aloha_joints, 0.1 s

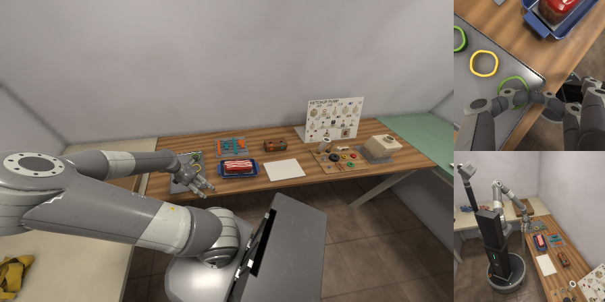R joints -36 44 -65 138 30 33 131, 335 -229 55, -19 -33 -92, -95 30 8, 0, tips 0 -13 158, 30 106 171, 0 8 160, -30 101 174. Torso joints 755. Base. Head -62 48. Camera -23 87 803, 31 -59 -74, -88 -47 0
[-0.626, 0.769, -1.138, 2.409, 0.515, 0.570, 2.289, 0.00, 0.000, -0.013, 0.158, 0.030, 0.106, 0.171, 0.000, 0.008, 0.160, -0.030, 0.101, 0.174, 0.755, 0.000, 0.000, 0.000, -1.083, 0.836]

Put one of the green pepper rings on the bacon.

[-0.619, 0.732, -1.207, 2.422, 0.466, 0.585, 2.253, 0.00, 0.000, -0.011, 0.156, 0.030, 0.106, 0.172, 0.000, 0.003, 0.158, -0.030, 0.101, 0.174, 0.755, 0.000, 0.000, 0.000, -1.083, 0.837]
